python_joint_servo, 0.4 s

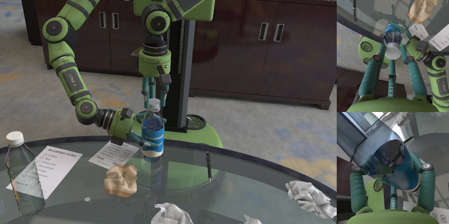R joints 44 32 -87 66 -18 46 -123, 443 5 72, 1 97 -26, 100 -1 0, 85. L joints 111 2 -130 90 -63 54 123, 455 -13 204, 0 0 -100, 78 -62 0, 38. Torso joints 535. Camera 1234 90 666, -84 -6 -54, -11 99 5
right.servo_j([0.769, 0.558, -1.516, 1.159, -0.315, 0.799, -2.148])
right.gripper.move(0.085)
left.servo_j([1.941, 0.030, -2.262, 1.570, -1.105, 0.948, 2.153])
left.gripper.move(0.038)
torso.move(0.535)

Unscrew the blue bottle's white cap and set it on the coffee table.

right.servo_j([0.767, 0.558, -1.514, 1.156, -0.312, 0.803, -2.149])
right.gripper.move(0.079)
left.servo_j([1.958, 0.030, -2.263, 1.573, -1.085, 0.950, 2.323])
left.gripper.move(0.031)
